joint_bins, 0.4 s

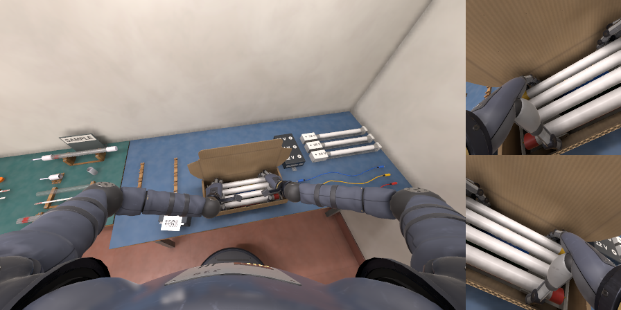R joints 42 41 -98 85 -2 -28 98, 460 -151 806, -4 21 -98, 98 18 0, 96, tips 15 -24 117, 21 119 115, 4 119 117, -13 114 118, -28 112 97. L joints 42 24 -106 88 -4 -62 121, 423 48 805, 4 -19 -98, -98 -18 0, 96, tips 16 24 117, 22 -119 116, 4 -119 119, -12 -113 118, -28 -110 98. Torso joints 893. Base. Head 0 56. Camera 122 0 1593, 57 0 -82, 0 -100 0

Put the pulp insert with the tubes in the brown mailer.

132 127 125 126 138 130 122 255 128 128 128 128 129 128 128 128 128 128 128 128 128 128 128 129 128 129 126 134 132 125 255 128 128 128 128 128 128 128 128 128 128 128 128 128 128 128 128 128 128 128 128 128
